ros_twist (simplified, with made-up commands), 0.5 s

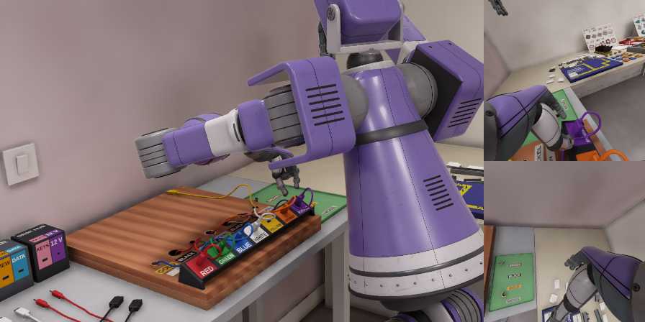R 562 -368 437, -44 18 -88, 83 -29 -47, 96, tips 15 -12 123, 21 106 124, 4 106 125, -13 107 122. L 384 -68 123, -31 -16 -94, -32 94 -6, 21, tips 12 -20 124, 15 -70 125, 7 -43 74, -10 -40 66. Base. Camera -771 824 645, 80 -52 -29, -55 -83 -5

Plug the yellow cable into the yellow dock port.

right_twist: {linear: {x: 0.000, y: 0.000, z: 0.000}, angular: {x: 0.00, y: 0.00, z: 0.00}}
right_gripper: {position: 0.096}
right_thumb: {thumb_x: 0.000, thumb_y: 0.000, thumb_z: 0.000}
right_index: {index_x: 0.000, index_y: 0.000, index_z: 0.000}
right_middle: {middle_x: 0.000, middle_y: 0.000, middle_z: 0.000}
right_ring: {ring_x: 0.000, ring_y: 0.000, ring_z: 0.000}
left_twist: {linear: {x: 0.012, y: 0.005, z: 0.023}, angular: {x: 0.01, y: -0.01, z: 0.01}}
left_gripper: {position: 0.014}
left_thumb: {thumb_x: 0.003, thumb_y: -0.011, thumb_z: -0.001}
left_index: {index_x: 0.002, index_y: 0.009, index_z: -0.001}
left_middle: {middle_x: 0.000, middle_y: 0.000, middle_z: 0.000}
left_ring: {ring_x: 0.000, ring_y: 0.000, ring_z: 0.000}
cmd_vel: {linear: {x: 0.000, y: 0.000}, angular: {z: 0.000}}
